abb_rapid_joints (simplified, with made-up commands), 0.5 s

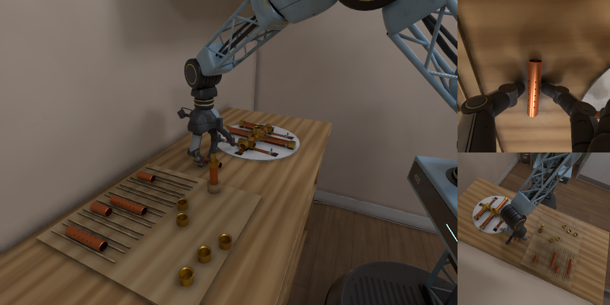R joints -25 47 -45 92 39 57 73, 783 -60 23, 1 0 -100, -27 -96 0, 26, tips 0 -27 176, 30 125 157, 0 23 178, -30 124 157. Torso joints 327. Base. Camera 498 631 437, 25 -85 -47, -96 -29 1
MoveAbsJ [-24.8,47.4,-45.0,92.0,38.7,56.7,73.1], v10, fine, tool0;
g_MoveTo 26.0;
Set_thumb [0.0,-26.8,175.7];
Set_index [30.3,124.5,157.1];
Set_middle [0.0,22.5,177.9];
Set_ring [-30.3,124.2,156.6];
Set_torso [326.7];
Set_base [0.0,0.0,0.0];

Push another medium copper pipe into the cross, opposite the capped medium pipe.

MoveAbsJ [-24.8,47.4,-45.0,92.2,38.7,56.6,73.1], v10, fine, tool0;
g_MoveTo 3.8;
Set_thumb [0.0,-22.1,175.4];
Set_index [30.3,123.6,157.5];
Set_middle [0.0,15.3,177.1];
Set_ring [-30.3,124.3,156.5];
